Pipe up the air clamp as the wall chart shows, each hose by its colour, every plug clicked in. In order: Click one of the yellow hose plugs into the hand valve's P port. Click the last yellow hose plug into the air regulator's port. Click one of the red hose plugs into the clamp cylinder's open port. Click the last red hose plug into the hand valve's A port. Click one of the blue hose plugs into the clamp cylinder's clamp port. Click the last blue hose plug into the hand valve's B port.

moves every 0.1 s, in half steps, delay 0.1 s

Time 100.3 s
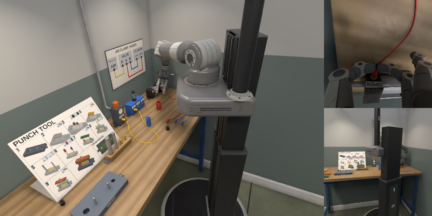C530 R497663616489599488467485407003t500481657i530595676m500508660r470594676e501562531

R445498503
R443498503
hold
hold
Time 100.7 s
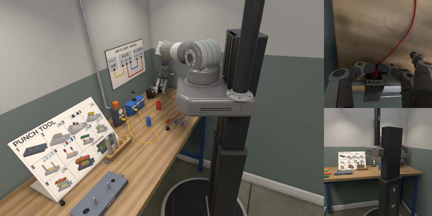C530 R496662617489599488468485407003t500481657i530595676m500508661r470594676e502563532

R453498503
R464498500
R476498500e491504493
R486500500
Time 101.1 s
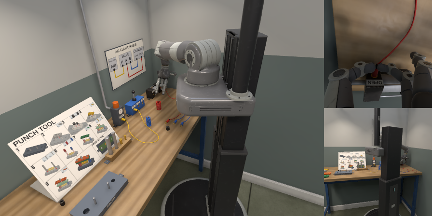C530 R496662617488599488468485406003t500481657i530595676m500508661r470594676e501562532

R494500499
R502500498
R504500499
hold
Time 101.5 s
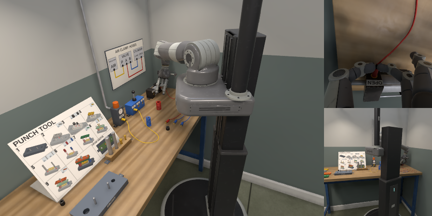C530 R496662617488598488469484406003t500481657i530595676m500507661r470594676e501563531

hold
Rt500520488i500502498m500469475r500503499
R498500498t500510495i500514492m500486488r500514493
Rt500498499i500517491m500508497r500519489
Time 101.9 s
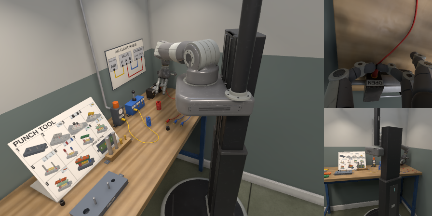C530 R496662617488598487470484406003t500481657i530596676m500507661r470596676e501563531

R498500498t500493500i500522486m500516499r500521487
Rt500492501i500515489m500517500r500518487
Rt500492502i500510492m500514501r500512490
R498498500t500497501i500507494m500505501
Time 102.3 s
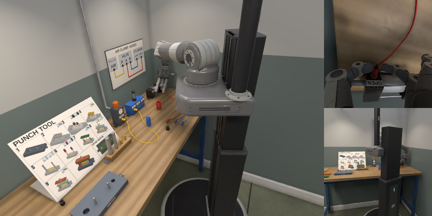C530 R496662616488598488470484406024t500475658i530619661m500522660r470620661e501563531

Rm500500501
Rm500498500r500502499
Rt500501500i500502498
R500498498
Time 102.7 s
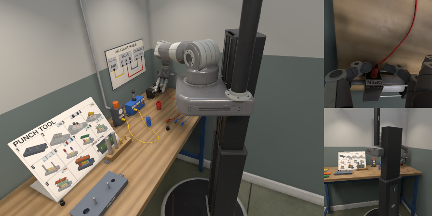C530 R496662617488598488470484406028t500473658i530623659m500524660r470626656e501563531

R505484495
R511468492
R524456479500498500500
R528450464500494500500
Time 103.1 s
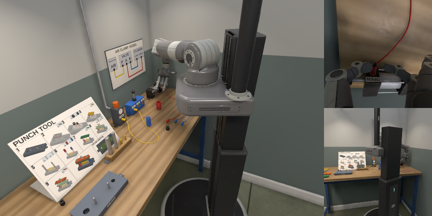C530 R498657615488598488470485406027t500474658i530623659m500524660r470625657e498559530

R516454438500480498500
R501460415498464498500
R490460395498454498500
R486460384498448498500
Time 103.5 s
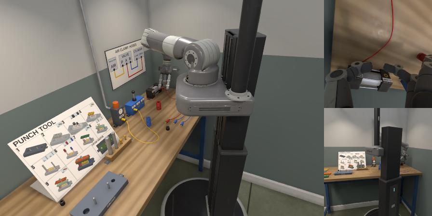C530 R501647600490599487489486402027t500474658i530623659m500524660r470625657e485544523

R481462379496444497500e431424422
R475464379497442495500e437430415
R469470380497442495500e443432410
R463474379496442497500e452434405
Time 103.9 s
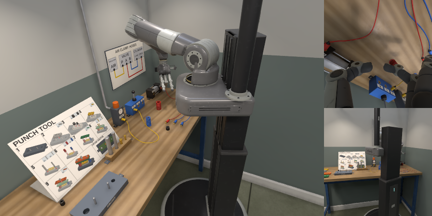C530 R496639573498599485530486406027t500474658i530623659m500524660r470625657e469526505

R458478380496444497500
R454482381497444495500
R450484383499442496500
R448486382498442498500
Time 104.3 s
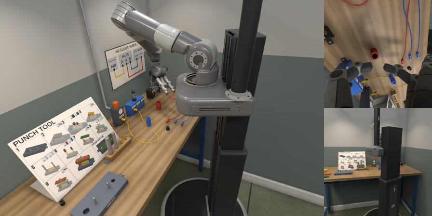C530 R487635547506599485567485427027t500474658i530623659m500524660r470625657e460512483

R450484383498444498500
R450484383499444496500
R450486383499444496500
R450486383498444498500
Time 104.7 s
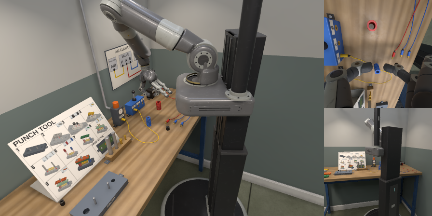C530 R476631521514599490591483463027t500474658i530623659m500524660r470625657e458500457

R452486383498446498500
R452486383499444496500
R448488382501444496500
R446490384500446498500
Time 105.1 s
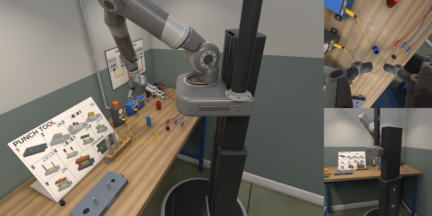C530 R466628495519598498598481506027t500474658i530623659m500524660r470625657e464491431

R446492384500446498500
R447494386503444496500
R445494386503444496500
R443496386503444496500
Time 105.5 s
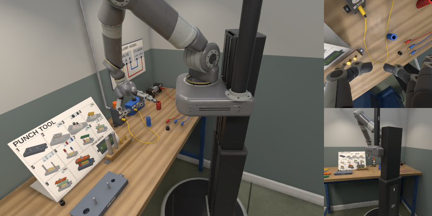C530 R454627469520598508586478546027t500474658i530623659m500524660r470625657e474486409

R443496386503444496500
R443496388502446498500
R443498386502446498500
R443498388504446499500
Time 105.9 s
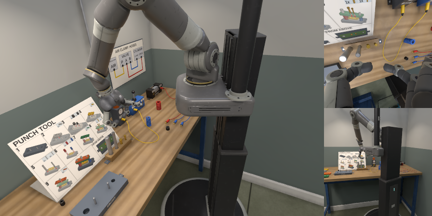C530 R441625443516597519559475577027t500474658i530623659m500524660r470625657e485487393

R443498388504446499500
R443500388504444499500
R443504388506444501500
R443506388506446501500
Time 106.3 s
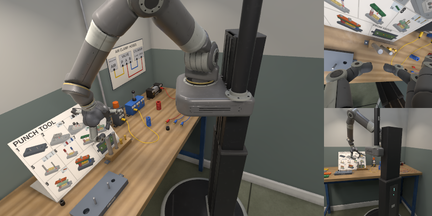C530 R428625418508596529521471593027t500474658i530623659m500524660r470625657e492491382

R443506388506446501500
R443508390508446503500
R443510390507446505500
R442510392507446505500
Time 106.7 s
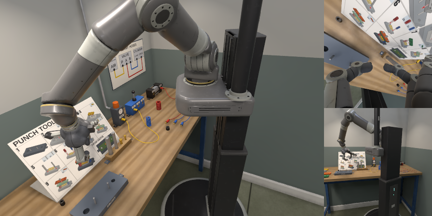C530 R415627393493594535481465592027t500474658i530623659m500524660r470625657e496499373

R442510392507444505500
R440510393507444505500
R433512400507446505500
R425516413507446507500
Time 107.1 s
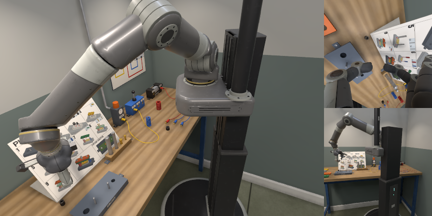C530 R402629368476591534446458573027t500474658i530623659m500524660r470625657e497508366

R416520432505448509500
R413522450503454509500
R428518466501464508500
R447512479501474506500
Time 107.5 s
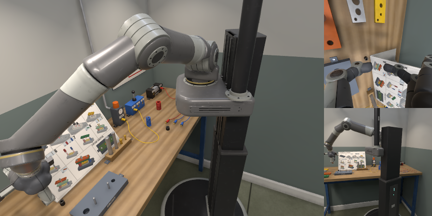C530 R384634353460588527426452547027t500474658i530623659m500524660r470625657e490519365

R471506489499486504500
hold
hold
R499498504500500502500
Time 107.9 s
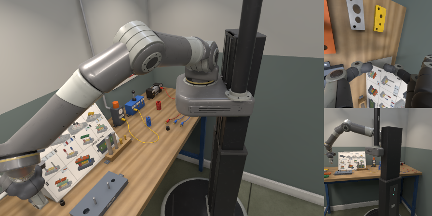C530 R379635351456587523423450540027t500474658i530623659m500524660r470625657e487523366

R497500504
R495516507
R489536517
R484552522
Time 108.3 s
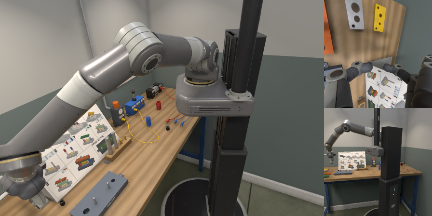C530 R378637352456587523423450539027t500474658i530623659m500524660r470625657e487524366

R482556523
R489556520
R494550515
R504534515
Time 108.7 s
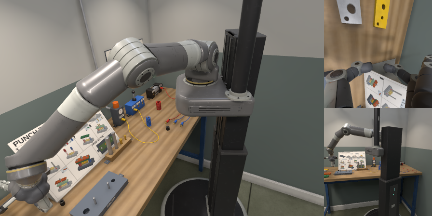C530 R374650357456587524423450539027t500474658i530623659m500524660r470625657e482532367

R509516518
R514504525
R515500531
R517500535r500502498
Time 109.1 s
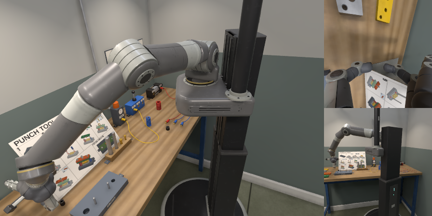C530 R377653361456587523423450539027t500474658i530623659m500524660r470625657e482533367

R518500539
R520500542
R520500542
R518498539
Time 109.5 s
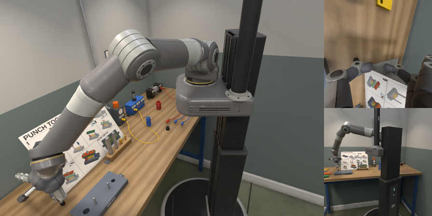C530 R381653370456586523423450539027t500474658i530623659m500524660r470626656e483527367

R516500537
R510500524
hold
hold
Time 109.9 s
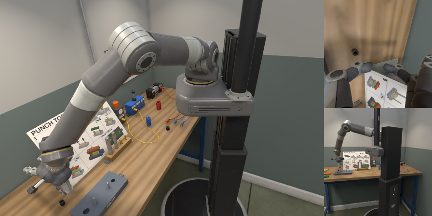C530 R383653376456587523423450539027t500474658i530623659m500524660r470625656e483523368

hold
R507488483498494498500r500499500
R516474464497486495500
R536456455496468487500r500501499
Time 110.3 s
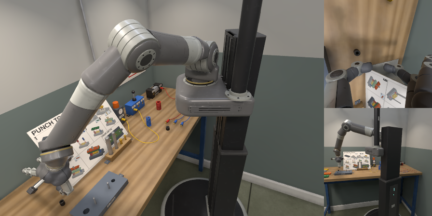C530 R384652373456587521421451537027t500474658i530623659m500524660r470623658e484522369

R558446457495450481500r500503497
R566446466499432482500r500503497
R573458477503416484500r500504496
R573470487504410488500r500503497
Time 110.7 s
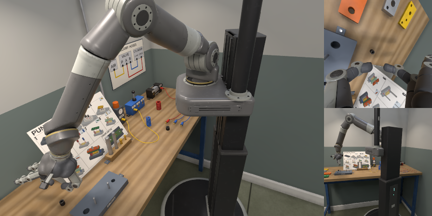C530 R397641364462592503408462499027t500474658i530623659m500524660r470621661e483503380

R568478495506410491500r500503497
R565484498507412491500
R563484498507414491500
R561484496505416493500r500503497
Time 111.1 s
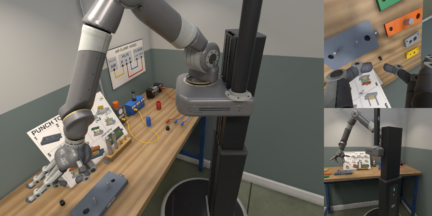C530 R413637363472595485428469438027t500474658i530623659m500524660r470619662e477489401

R559484495505416493500
R563486498507414495500r500503497
R565484500506412499500r500503497
R567484499506410501500r500503497
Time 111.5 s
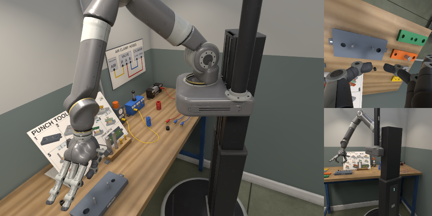C530 R427633362487597477480475405027t500474658i530623659m500524660r470617663e470486422

R567484499508408503500
R567484499508408503500r500505496
R569484499508408503500r500506495
R569484499507408505500
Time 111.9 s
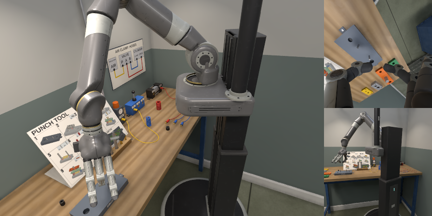C530 R442629361500598479548481414027t500474658i530623659m500524660r470617664e467486435

R569486499507408505500r500505496
R569484497505408505500r500505496
R567484497501410506500r500505496
R567484501497410508500r500503497
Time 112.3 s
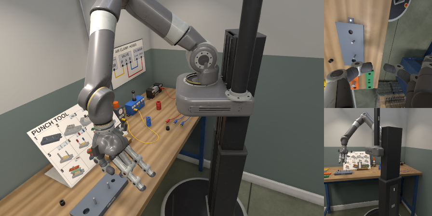C530 R458626361508599486593488466027t500474658i530623659m500524660r470622660e466487438

R567484501495410505500
R565484498495410505500r500502498
R565486498495410507500
R565486498495412507500
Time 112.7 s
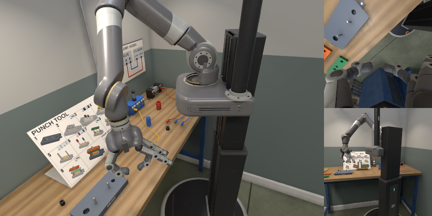C530 R472622361511599489593494536027t500474658i530623659m500524660r470624657e466486441

R561484500495418505500
R551486500497432504500
R535492497497450504500
R523496498498470502500
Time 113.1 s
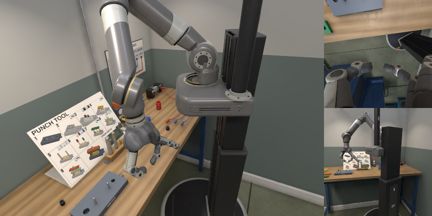C530 R485619361512599492559499581027t500474658i530623659m500524660r470625657e467486441

R508498499500488500500
hold
R500500502
hold
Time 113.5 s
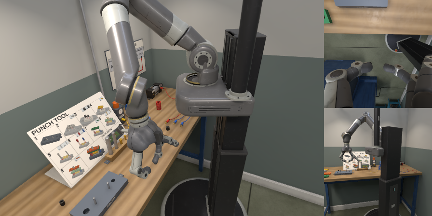C530 R486619361512599493550500586027t500474658i530623659m500524660r470625657e467486440

B499500497
B494500490
B488500479
B482501467
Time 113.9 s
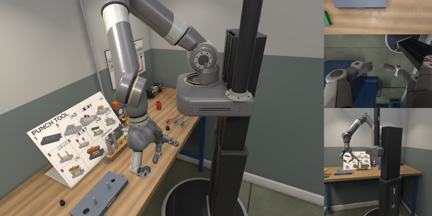C530 R486619362512599493552500585027t500474658i530623659m500524660r470625657e468486441

B477501457
R498500502 B472501449
B468502442
B464502434
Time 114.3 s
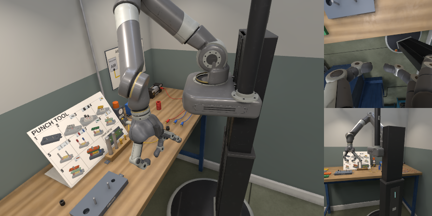C530 R486619371511599491564500577027t500474658i530623659m500524660r470625657e478486450

B460503430
R502498500 B458503426
B458503425
R500500500 B458503424
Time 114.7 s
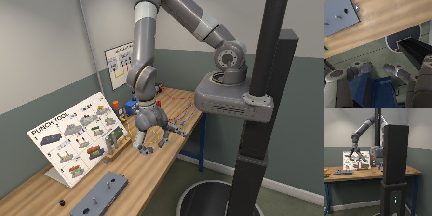C530 R490618385508599489580500561027t500474658i530623659m500524660r470625657e499486464

B458503425
B460503428
B462503432
B465502438
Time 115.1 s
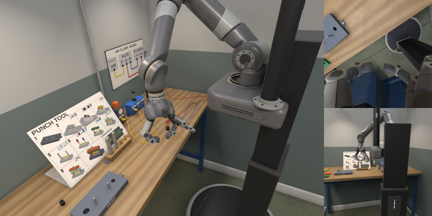C530 R497619398506599487591500541027t500474658i530623659m500524660r470625657e524486473

B469502446
B474502453
R500500500 B479501463
B484501473
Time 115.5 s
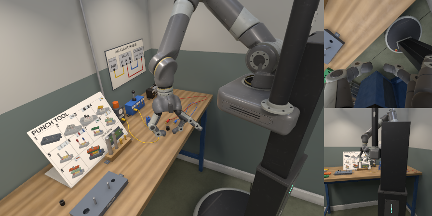C530 R503619405503599487597500525027t500474658i530623659m500524660r470625657e544486475

R498500498 B490501482
B497501492
B504501492
B512500480
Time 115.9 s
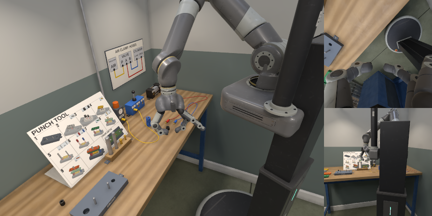C530 R505618407503599487598500521027t500474658i530623659m500524660r470625657e550486475

B520500465
B528499453
B534499442
R499500504 B538498434
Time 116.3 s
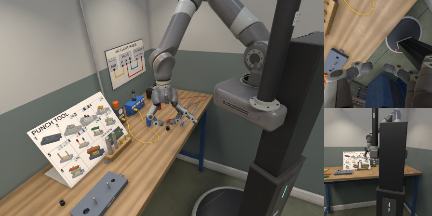C530 R499619426501599487599500510027t500474658i530623659m500524660r470625657e551486486

R502500502 B542497427
B545497424
B546497424
B545497425
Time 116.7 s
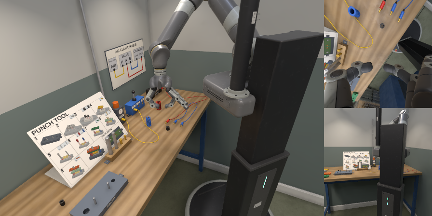C530 R495619466499599486599500489027t500474658i530623659m500524660r470625657e558486513

B543497428
B540497434
B535497442
B528498454
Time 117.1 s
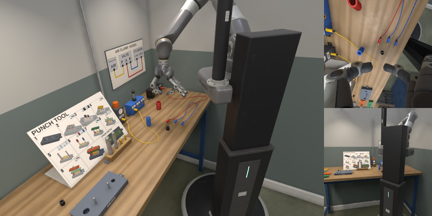C530 R499619505496599487595500468027t500474658i530623659m500524660r470625657e571486538

B521498467
B513499480
B505499493
R499500496
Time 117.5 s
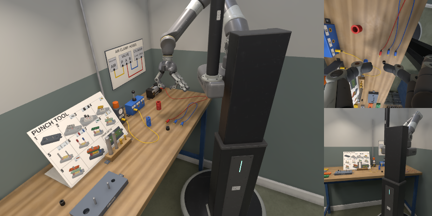C530 R504619522494599487592500460027t500474658i530623659m500524660r470625657e580486550

hold
hold
hold
hold
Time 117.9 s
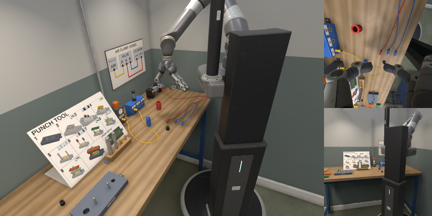C530 R503619521494599487592500460027t500474658i530623659m500524660r470625657e580486550

hold
R500520490500492500500 B500500500
R499544480498484500500
R497566471496476501500
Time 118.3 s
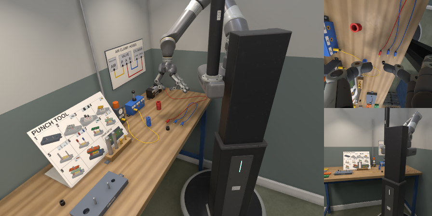C530 R504622519495599487593500464027t500474658i530623659m500524660r470625657e578487551

R494582463496468501500
R495590457498464502500
R495592457498464502500
R496590459496468501500
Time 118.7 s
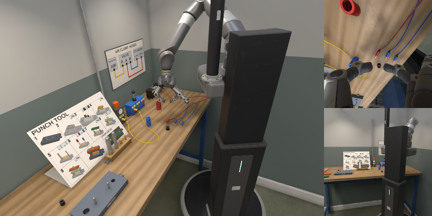C530 R502641511498599483599500488027t500474658i530623659m500524660r470625657e565499556

R497582465498472502500e440570511
R500564478500482500500e455554505
R499546492500494500500e471534502
R500524498
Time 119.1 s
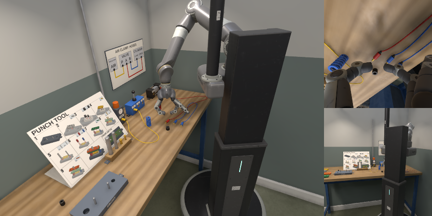C530 R502657504502598481600500506027t500474658i530623659m500524660r470625657e552514559

hold
hold
hold
hold
R500516500
